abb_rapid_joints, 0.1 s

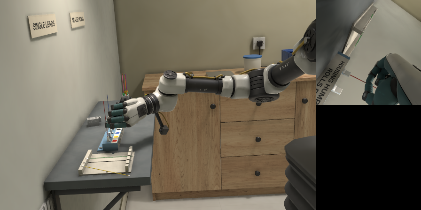R joints 12 59 94 125 -31 -148, 599 -419 936, 99 -10 -13, 10 99 3, 0, tips 17 41 106, 19 52 107, 7 44 71, -9 40 63, -21 39 57. Torso joints 276. Base. Camera 486 580 1267, -5 -96 -28, -99 7 -7
MoveAbsJ [12.2,59.5,93.7,124.7,-31.5,-147.9], vmax, fine, tool0;
g_MoveTo 0.0;
Set_thumb [17.3,41.3,105.8];
Set_index [19.1,52.0,107.3];
Set_middle [6.6,43.8,71.0];
Set_ring [-9.5,39.8,63.1];
Set_little [-21.1,39.5,57.0];
Set_torso [276.4];
Set_base [0.0,0.0,0.0];

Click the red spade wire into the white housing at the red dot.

MoveAbsJ [10.7,59.6,95.7,122.3,-28.0,-145.4], vmax, fine, tool0;
Set_thumb [20.3,56.3,95.8];
Set_index [22.1,39.1,98.3];
Set_middle [6.6,43.8,68.7];
Set_ring [-9.5,39.9,60.7];
Set_little [-20.1,39.5,55.7];
